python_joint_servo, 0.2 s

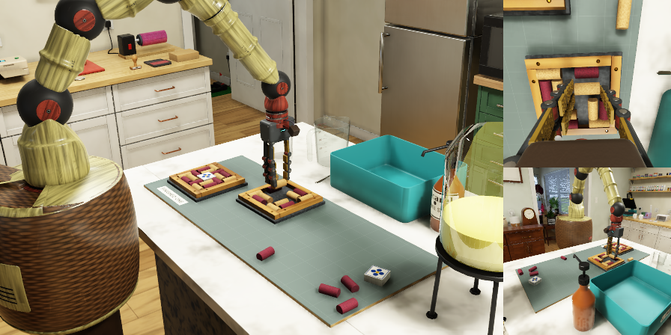R joints 34 30 33 80 0 37 -103, 546 -340 78, 0 0 -100, 93 -36 0, 44. Torso joints 385. Base. Camera -879 -1191 832, 76 51 -40, 54 -84 -5
arm.servo_j([0.586, 0.524, 0.576, 1.396, 0.006, 0.642, -1.791])
arm.gripper.move(0.044)
torso.move(0.385)
base.move(0.000, 0.000, 0.000)

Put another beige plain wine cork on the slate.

arm.servo_j([0.585, 0.523, 0.577, 1.397, 0.006, 0.641, -1.789])
arm.gripper.move(0.040)
